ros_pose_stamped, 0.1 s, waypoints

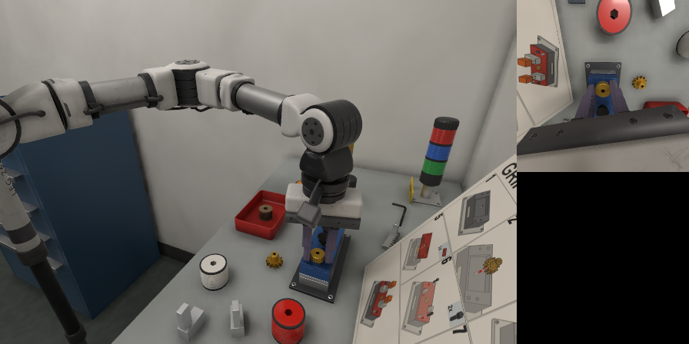R 748 -117 76, 0 0 -100, -93 36 0, 25. Base. Camera 594 -459 409, 14 89 -44, 99 -17 -2
pose: {position: {x: 0.7485, y: -0.1168, z: 0.0760}, orientation: {x: -0.565, y: 0.825, z: -0.001, w: 0.001}}
gripper: {position: 0.0247}
base: {forward: 0.0000, left: 0.0000, turn_left: 0.000}

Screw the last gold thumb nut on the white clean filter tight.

pose: {position: {x: 0.7490, y: -0.1146, z: 0.0765}, orientation: {x: -0.348, y: 0.937, z: 0.003, w: 0.003}}
gripper: {position: 0.0003}
base: {forward: -0.0005, left: -0.0004, turn_left: 0.000}
